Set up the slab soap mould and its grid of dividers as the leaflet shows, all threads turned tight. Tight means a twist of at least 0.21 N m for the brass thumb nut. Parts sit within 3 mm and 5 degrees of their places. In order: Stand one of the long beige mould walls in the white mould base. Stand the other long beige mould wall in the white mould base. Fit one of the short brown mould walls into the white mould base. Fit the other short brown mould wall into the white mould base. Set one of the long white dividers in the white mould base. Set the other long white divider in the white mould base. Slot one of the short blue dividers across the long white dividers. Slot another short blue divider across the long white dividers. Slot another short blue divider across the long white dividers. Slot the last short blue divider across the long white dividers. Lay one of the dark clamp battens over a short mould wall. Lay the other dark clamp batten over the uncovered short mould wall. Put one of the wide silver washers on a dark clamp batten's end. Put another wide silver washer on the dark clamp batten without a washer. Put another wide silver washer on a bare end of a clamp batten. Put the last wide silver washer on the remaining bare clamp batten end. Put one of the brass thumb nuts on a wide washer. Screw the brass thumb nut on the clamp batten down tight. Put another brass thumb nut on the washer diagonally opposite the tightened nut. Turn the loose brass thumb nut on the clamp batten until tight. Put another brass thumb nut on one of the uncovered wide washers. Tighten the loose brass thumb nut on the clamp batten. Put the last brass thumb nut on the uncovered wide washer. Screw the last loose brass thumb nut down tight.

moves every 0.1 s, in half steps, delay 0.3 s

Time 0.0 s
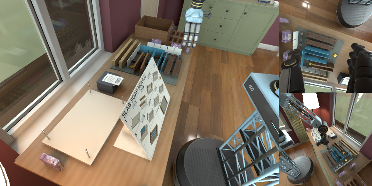C546 R589615487500600499491499400152t500408676i530590678m500590678r470590678e650472422

hold
R493498504
R484496508499502498500
R467492516500504496500
R449486525500506493500
R430480535501510490500
R413478542499514487500
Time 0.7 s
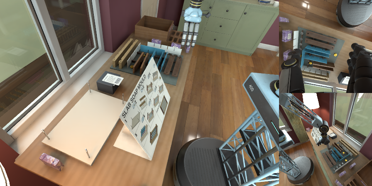C546 R586614489501600499489499401152t500408676i530590678m500590678r470590678e648473424

R403476549497516483500
R400476551496516482500
R400476551498516482500
R403480549498516485500
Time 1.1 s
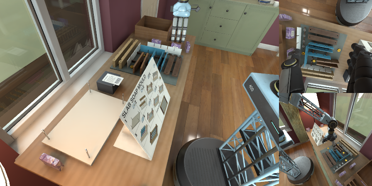C546 R569610497510599497480499402152t500408676i530590678m500590678r470590678e634481431

R418488539497512488500
R441500530499508491500
R467506518501504494500
R485508510
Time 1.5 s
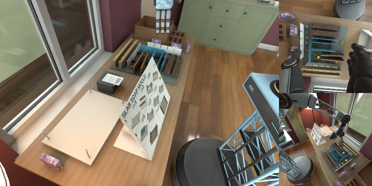C546 R550605507521597492470499405152t500408676i530590678m500590678r470590678e616497440

hold
hold
R499500498
hold
